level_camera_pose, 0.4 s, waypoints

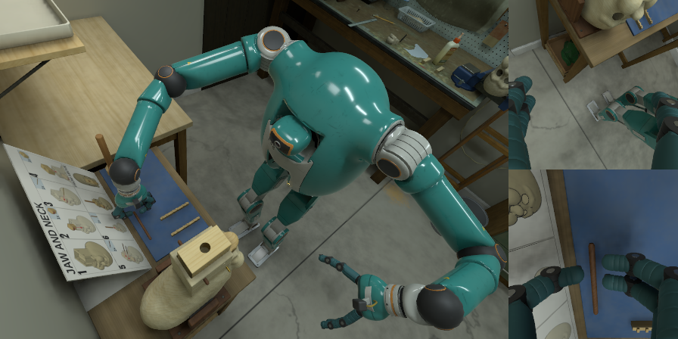R -228 861 386, -3 100 -3, 77 4 63, 17, tips 0 -18 129, 12 16 131, -12 16 131. L 311 654 129, -54 80 24, -8 -33 94, 126, tips 0 75 145, 12 -74 147, -12 -74 147. Base. Camera 1620, 16 80 57, 98 -20 0
R443715347497600497577504563017t500500500i500500500m500500500 L578664282446580524492467594126t500500500i500500500m500500500 B500500500

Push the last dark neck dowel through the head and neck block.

R442718347496600497577505563017t500499500i500501500m500501500 L578664282445580524492467594126
